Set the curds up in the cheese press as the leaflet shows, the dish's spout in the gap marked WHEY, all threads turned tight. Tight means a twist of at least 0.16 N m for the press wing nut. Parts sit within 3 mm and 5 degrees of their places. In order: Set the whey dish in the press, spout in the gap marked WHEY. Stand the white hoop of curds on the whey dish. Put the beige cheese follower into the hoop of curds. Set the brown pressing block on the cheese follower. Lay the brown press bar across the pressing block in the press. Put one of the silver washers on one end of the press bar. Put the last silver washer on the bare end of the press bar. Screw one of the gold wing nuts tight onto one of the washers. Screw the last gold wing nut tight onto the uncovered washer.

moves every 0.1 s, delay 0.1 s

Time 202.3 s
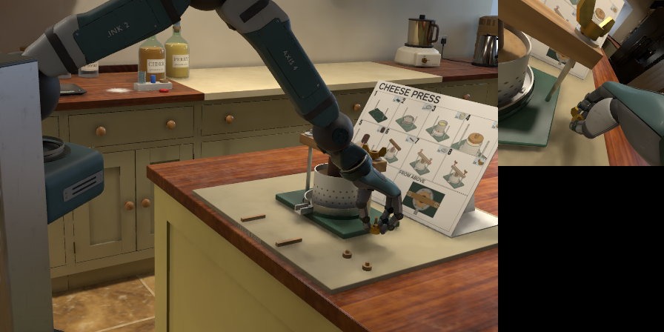C517 R569613534499600510599500513012t516534624i522560625m503562625e482498505

R499444501
R500443501
R499445503
R497446507500499500500
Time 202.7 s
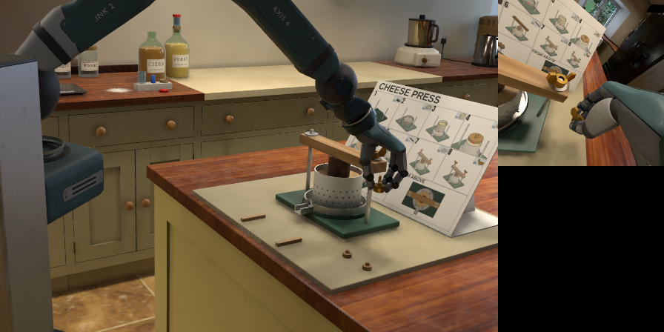C517 R569590534499600510599500513012t516534624i521560625m504562625e473486503

R493453517500497500500
R487463531500494500500
R483479543500492501500
R480493550500491501500
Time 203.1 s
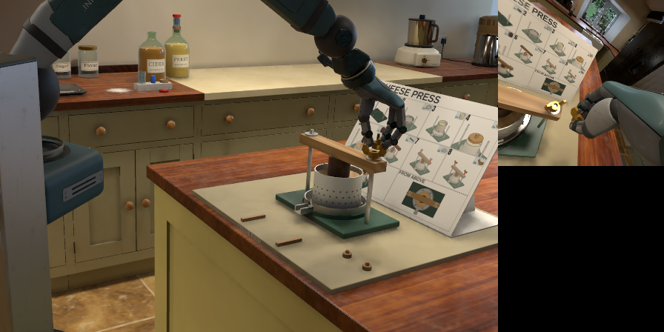C517 R566571540499599510598499518012t516534624i521560625m504562625e464478503

R479502552500490501500
R478505553500490500500
R478505553500490500500
R478505553500490500500
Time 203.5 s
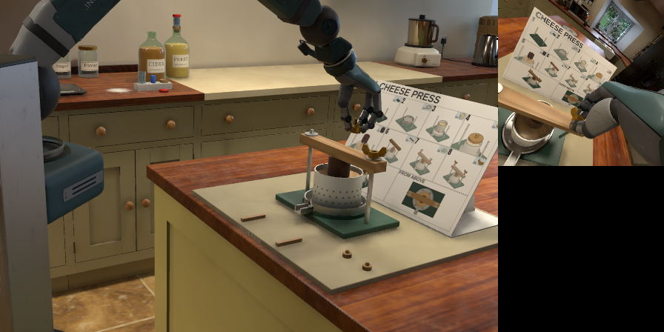C517 R558570561497600509595500531012t516534624i521560625m504562625e461478510

R478504553500491500500
R477504553500491500500
R477506552500491500500
R479509549500491500500
